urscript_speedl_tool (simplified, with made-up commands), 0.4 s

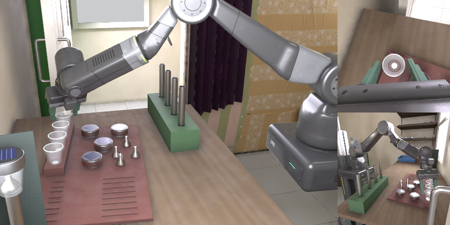R -326 445 1024, -29 85 45, 83 -1 55, 61. Camera 527, 1 39 92, 100 -1 0

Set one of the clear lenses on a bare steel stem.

speedl(in_tool([0.001, 0.000, 0.020, 0.00, 0.00, 0.00]), a=5)
rq_move(113)
